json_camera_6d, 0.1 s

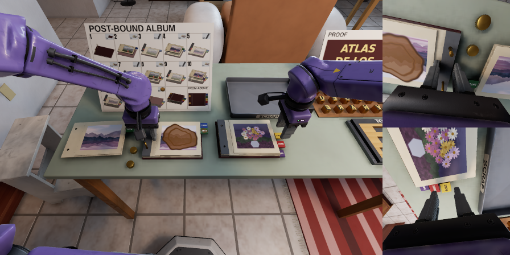R 299 7 601, 11 59 80, 0 -80 60, 35. L -144 27 622, 0 59 80, -100 0 0, 30. Base. Head 4 53. Camera 545, 0 -60 -80
{"right": {"position": [0.299, 0.007, 0.601], "rotation": [-0.994, 0.070, 0.087, -0.004, -0.802, 0.597], "gripper": 0.035}, "left": {"position": [-0.144, 0.027, 0.622], "rotation": [0.000, 0.805, -0.594, -1.000, 0.000, 0.000], "gripper": 0.030}, "base": [0.000, 0.000, 0.000], "head": [0.071, 0.930]}

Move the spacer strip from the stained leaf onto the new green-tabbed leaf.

{"right": {"position": [0.299, 0.007, 0.601], "rotation": [-0.994, 0.070, 0.087, -0.004, -0.802, 0.597], "gripper": 0.035}, "left": {"position": [-0.144, 0.027, 0.622], "rotation": [0.000, 0.805, -0.593, -1.000, 0.000, 0.000], "gripper": 0.027}, "base": [0.000, 0.000, 0.000], "head": [0.072, 0.929]}
